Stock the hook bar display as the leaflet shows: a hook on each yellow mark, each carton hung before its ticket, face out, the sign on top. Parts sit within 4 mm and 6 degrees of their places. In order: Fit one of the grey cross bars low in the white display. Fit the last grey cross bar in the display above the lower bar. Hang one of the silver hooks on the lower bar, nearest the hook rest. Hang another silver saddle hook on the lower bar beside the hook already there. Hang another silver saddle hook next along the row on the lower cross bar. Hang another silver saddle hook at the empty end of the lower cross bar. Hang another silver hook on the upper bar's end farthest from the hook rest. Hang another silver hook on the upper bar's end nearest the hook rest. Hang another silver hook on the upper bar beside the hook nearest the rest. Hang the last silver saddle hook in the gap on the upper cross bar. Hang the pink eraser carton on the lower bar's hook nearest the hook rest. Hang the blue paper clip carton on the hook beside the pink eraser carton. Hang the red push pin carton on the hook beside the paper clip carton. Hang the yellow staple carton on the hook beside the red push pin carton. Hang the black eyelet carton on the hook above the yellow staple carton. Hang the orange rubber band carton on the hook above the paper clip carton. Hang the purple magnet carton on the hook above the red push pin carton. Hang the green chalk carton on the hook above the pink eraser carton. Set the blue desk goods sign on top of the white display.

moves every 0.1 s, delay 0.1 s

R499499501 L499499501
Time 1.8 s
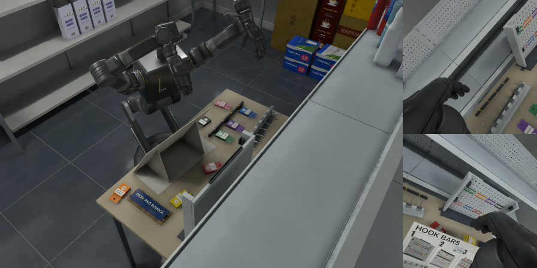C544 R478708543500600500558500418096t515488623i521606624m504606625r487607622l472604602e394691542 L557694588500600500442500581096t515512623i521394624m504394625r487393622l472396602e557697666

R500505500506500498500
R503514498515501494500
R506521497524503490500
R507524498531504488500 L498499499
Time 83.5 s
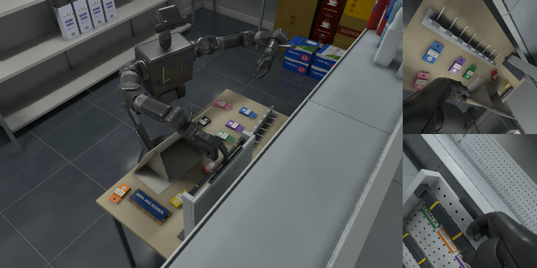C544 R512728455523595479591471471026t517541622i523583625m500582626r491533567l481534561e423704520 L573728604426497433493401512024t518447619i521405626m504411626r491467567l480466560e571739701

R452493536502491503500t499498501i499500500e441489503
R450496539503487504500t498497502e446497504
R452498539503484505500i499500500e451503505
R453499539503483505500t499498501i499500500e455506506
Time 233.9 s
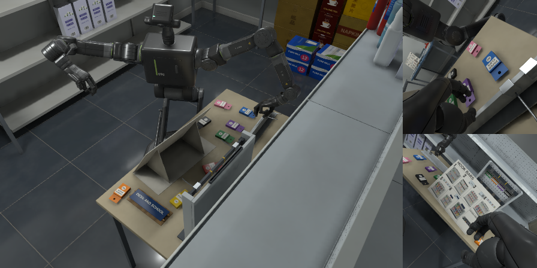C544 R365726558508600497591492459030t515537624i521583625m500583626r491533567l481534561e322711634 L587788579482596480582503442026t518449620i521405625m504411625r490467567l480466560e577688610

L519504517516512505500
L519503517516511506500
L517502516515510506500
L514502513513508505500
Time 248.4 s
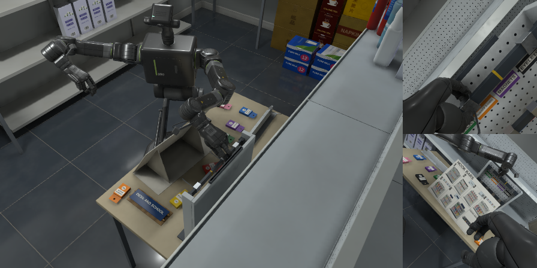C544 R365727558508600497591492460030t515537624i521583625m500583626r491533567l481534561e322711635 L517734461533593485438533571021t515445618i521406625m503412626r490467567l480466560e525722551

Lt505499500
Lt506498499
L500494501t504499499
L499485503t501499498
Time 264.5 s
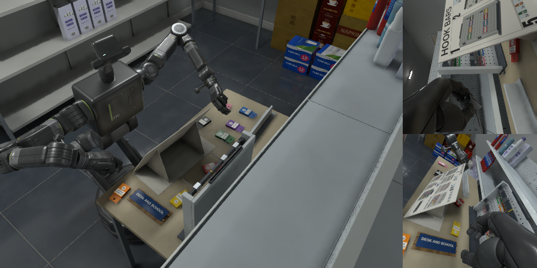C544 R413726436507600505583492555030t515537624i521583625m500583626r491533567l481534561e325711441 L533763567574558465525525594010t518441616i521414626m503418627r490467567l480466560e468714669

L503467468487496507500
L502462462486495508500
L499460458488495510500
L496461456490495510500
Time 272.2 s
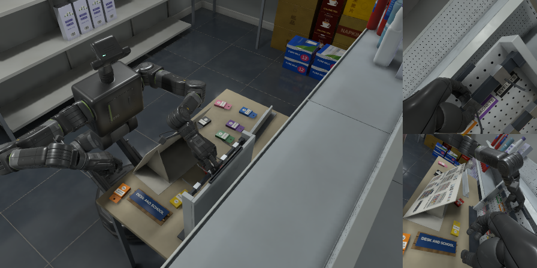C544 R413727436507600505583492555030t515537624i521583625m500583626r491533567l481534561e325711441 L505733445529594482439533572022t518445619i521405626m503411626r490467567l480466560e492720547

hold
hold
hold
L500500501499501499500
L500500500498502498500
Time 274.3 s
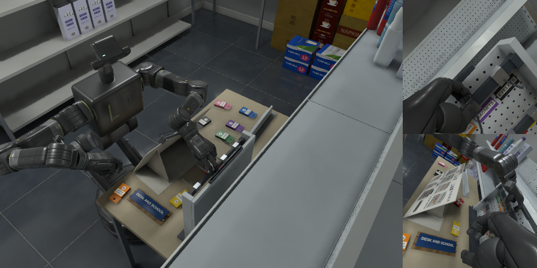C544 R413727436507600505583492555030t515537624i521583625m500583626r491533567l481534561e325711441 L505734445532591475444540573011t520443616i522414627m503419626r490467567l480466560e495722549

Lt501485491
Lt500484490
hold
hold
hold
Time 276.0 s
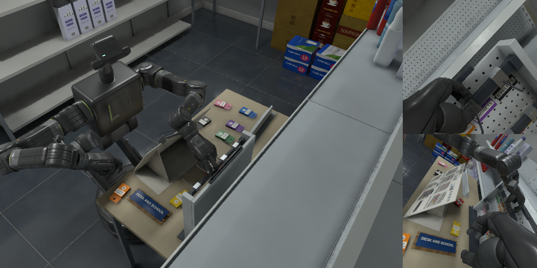C544 R413727436507600505583492555030t515537624i521583625m500583626r491533567l481534561e325711441 L505733444529593478443536574017t519446619i522412627m503416627r490467567l480466560e493721547

Lt498505502i500492499m500495499
Lt498503501i500498500
Lt499499499i500501500m500496498
Lt500496498m500497498
Lt501495497m500498498
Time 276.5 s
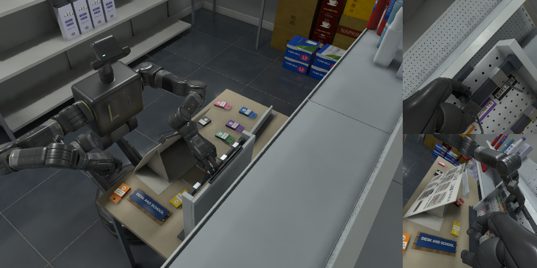C544 R413726436507600505583492555030t515537624i521583625m500583626r491533567l481534561e325711441 L504733444529593477443536574027t517449620i522404626m503411626r490467567l480466560e493721548

Lm499499500
Lt501500500m499500502
Lm499503502
Lm499504502
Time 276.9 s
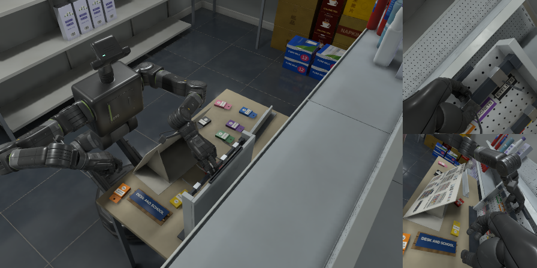C544 R413726436507600505583492555030t515537624i521583625m500583626r491533567l481534561e325711441 L505734444529593478443536574021t518445618i521406626m503412625r490467567l480466560e493721548

Lt500501501m499503502
L499497502m500499501
L498490503t499501501m501497499
L495483504e498488501
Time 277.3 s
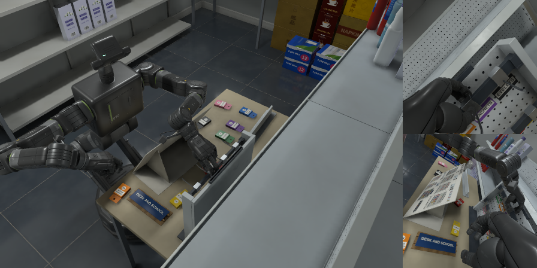C544 R413727436507600505583492555030t515537624i521583625m500583626r491533567l481534561e325711441 L505733444529593478443536574022t518447619i521406626m502415628r490467567l480466560e493721548

L489480509
L484483515m501498499
L482487516t500500499
L484491514
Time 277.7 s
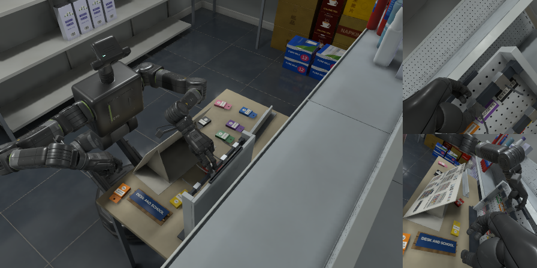C544 R413727436507600505583492555030t515537624i521583625m500583626r491533567l481534561e325711441 L501727447529593477443536574024t517448620i521406626m503412626r490467567l480466560e494717549

L490496509
hold
L500499502
hold
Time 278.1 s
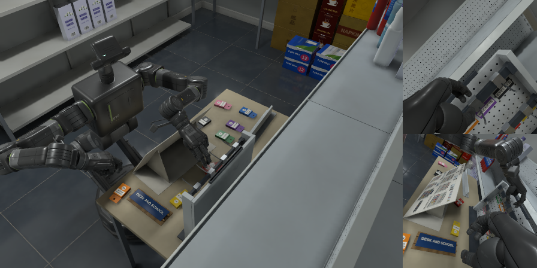C544 R413726436507600505583492555030t515537624i521583625m500583626r491533567l481534561e325711441 L497725450529593477443536574024t517448619i521406626m504411625r490467567l480466560e494716550

hold
Lt498536506i503510500m502508500r500495500l500497500
Lt498539506i502506500m502502500
Lt498545504i502499500m502495500
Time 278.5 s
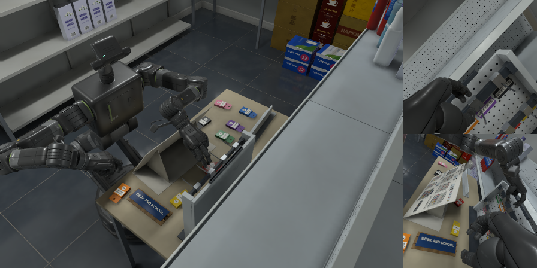C544 R413727436507600505583492555030t515537624i521583625m500583626r491533567l481534561e325711441 L497725450529593478443536574029t517454621i522408626m504412626r491467567l480465560e494716550

Lt499531500i500489499m501486500r500498500l500499500
Lt500524499i500486499m500483500r500498500l500499500
Lt500516498i500489499m500486499
Lt500510498l500499500
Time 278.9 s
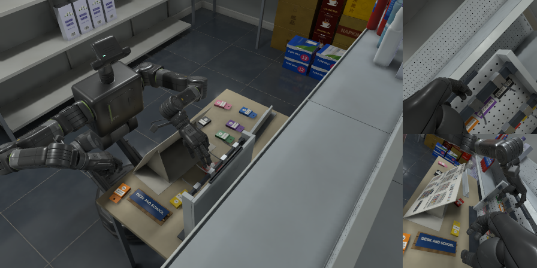C544 R413726436507600505583492555030t515537624i521583625m500583626r491533567l481534561e325711441 L497725450529593478443536574085t515502625i524402625m506402626r491462567l479463560e494716550

Li500497500r499499500
Li500498499m500499500
Lt500495501i500503500m500503500r500499499
L500496512501503497500t500488501i500508500m500509500r500499499
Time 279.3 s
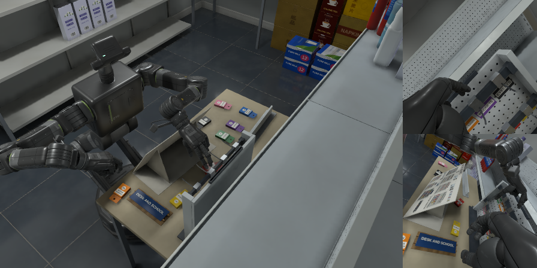C544 R413726436507600505583492555030t515537624i521583625m500583626r491533567l481534561e325711441 L497725450529593478443536574096t515512623i524396625m506394625r490461567l479462560e494716550

L501493525502506494500t500484501i500509500m500513500
L504491539503509490500t500487500i500507499m500513500
L507492548504512489500t500495500i500509499m500512500
L511497553505515489500t500496500i500504500m500505501e525503551
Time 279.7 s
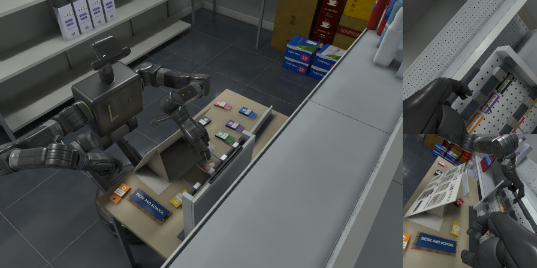C544 R413727436507600505583491555030t515537624i521583625m500583626r491533567l481534561e325711441 L498723458534591478451538578074t515496624i524407626m506406625r490460566l479462560e499716557

L514503553506516490500i500505500m500504500e523505556
L516509553507517492500t500494500i500501500m500501500l500499499e520509560
L516513553508517494500t500499500
L513514552508517497500i500501500m500501500
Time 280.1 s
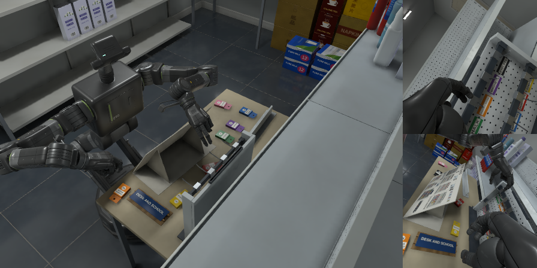C544 R413726436507600505583492555030t515537624i521583625m500583626r491533567l481534561e325711441 L503724478542587476474537589064t515492624i524413625m506413625r490460566l479461560e509718579

L509514550509517499500
L504511543509514500500
L501507535508511501500
L499503521505507501500
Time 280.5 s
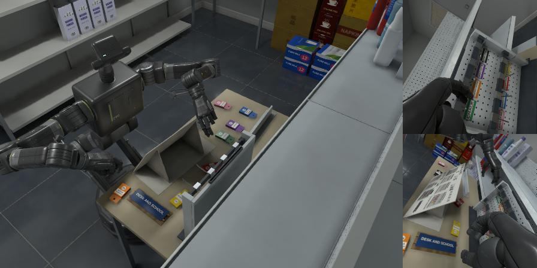C544 R413726436507600505583492555030t515537624i521583625m500583626r491533567l481534561e325711441 L507730498540589477496527596063t515492624i524414625m506414625r490460566l479461559e512723600

hold
L499499502
hold
hold
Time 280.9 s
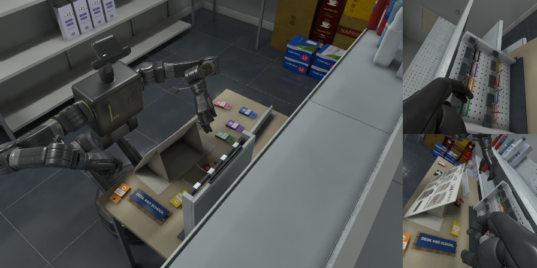C544 R413726436507600505583492555030t515537624i521583625m500583626r491533567l481534561e325711441 L507731503538590478502523597063t515492624i524414625m506414625r490460566l479461559e511724605

B499502503
B497508514
B493516531
L502499505500500500500 B488524547
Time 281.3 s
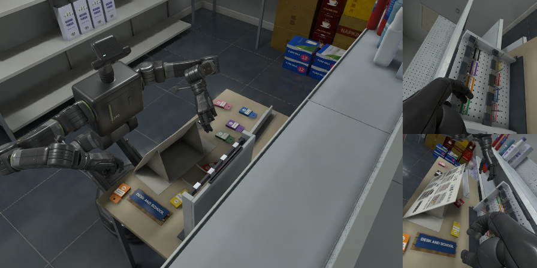C544 R415727437507600505582491556030t515537624i521583625m500583626r491533567l481534561e328711441 L508731505538590479501522597063t515492624i524414625m506414625r490460566l479461559e511724608

B485531559
L500499505 B483534564
B484533563
B486528555
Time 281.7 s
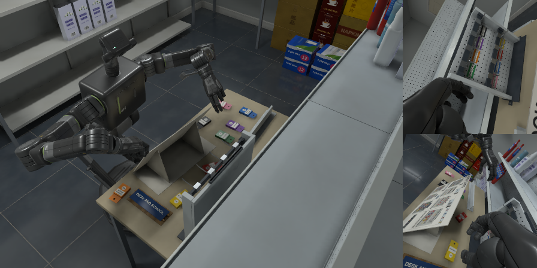C544 R439726458506600506572492569030t515537624i521583625m500583626r491533567l481534561e351711447 L519731541541590486484522596063t515492624i524414625m506414625r490460566l479461559e505724642

B489522544
B493513528
hold
hold
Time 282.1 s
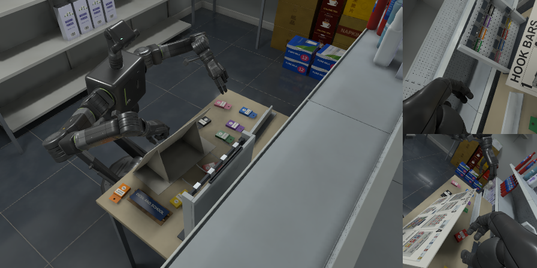C544 R455726477505600506562492578030t515537624i521583625m500583626r491533567l481534561e370711454 L523731570543590491472523593063t515492624i524414625m506414625r490460566l479461559e496724667

hold
hold
hold
hold
